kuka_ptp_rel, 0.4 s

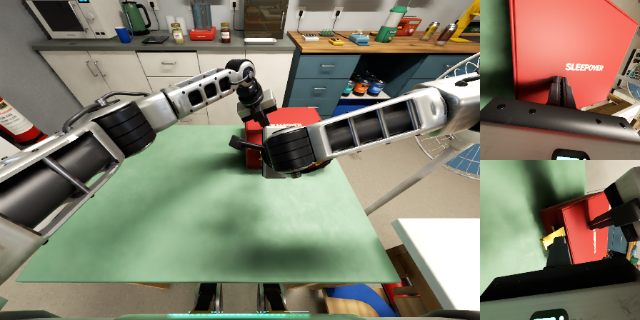R joints 95 30 -108 129 -138 85 17, 432 -76 133, 67 0 -74, 74 0 67, 0. L joints 78 0 -75 51 -96 69 45, 572 -95 122, 13 -46 -88, -6 -89 45, 3. Torso joints 392. Base. Head 0 49. Camera 117 0 463, 66 0 -75, 0 -100 0

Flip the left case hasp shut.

R: PTP_REL {A1 -2.07, A2 -0.51, A3 -1.46, A4 -0.50, A5 -2.43, A6 -0.34, A7 1.05}
R: GRIP(1.5)
L: GRIP(6.5)
